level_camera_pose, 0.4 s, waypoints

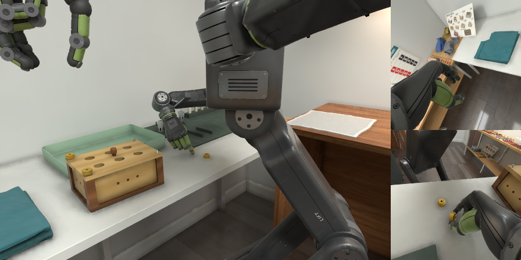R -30 408 1011, 43 90 7, 16 1 -99, 10, tips 14 30 125, 15 66 126, 7 44 66, -10 42 59, -22 41 53. L -163 16 331, -1 100 0, 99 1 12, 34, tips 15 -22 124, 23 -71 125, 7 -71 125, -10 -41 66, -21 -39 60. Base. Camera 1192, -1 31 95, 100 3 0
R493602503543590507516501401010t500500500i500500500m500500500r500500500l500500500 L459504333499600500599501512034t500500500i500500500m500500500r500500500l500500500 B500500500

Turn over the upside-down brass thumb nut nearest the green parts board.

R492603503563577511516501401000t501506499i501494499l500500499
